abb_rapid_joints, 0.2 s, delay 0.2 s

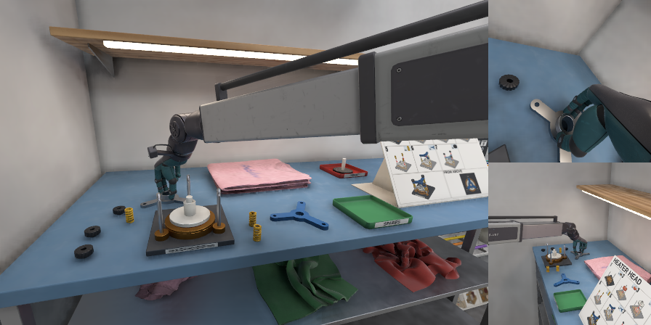R joints -37 80 276 -3 -43 6, 726 527 24, 0 0 -100, 84 55 0, 33, tips 15 21 122, 24 68 123, 6 69 123, -8 31 76, -18 32 67. Torso joints 715. Base. Camera 72 425 291, 95 -18 -26, -18 -98 2
MoveAbsJ [-37.3,80.1,276.5,-3.3,-43.2,5.9], vmax, fine, tool0;
g_MoveTo 33.2;
Set_thumb [15.3,20.6,122.0];
Set_index [23.8,68.4,123.1];
Set_middle [6.1,69.2,122.7];
Set_ring [-8.3,30.6,75.6];
Set_little [-17.6,31.6,67.3];
Set_torso [714.8];
Set_base [0.0,0.0,0.0];

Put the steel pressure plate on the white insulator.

MoveAbsJ [-37.3,83.1,270.3,-3.2,-46.2,5.6], vmax, fine, tool0;
g_MoveTo 18.0;
Set_thumb [16.4,34.5,119.0];
Set_index [22.8,61.4,122.1];
Set_middle [6.0,61.9,120.7];
Set_ring [-8.2,29.1,69.8];
Set_little [-15.6,30.1,60.8];
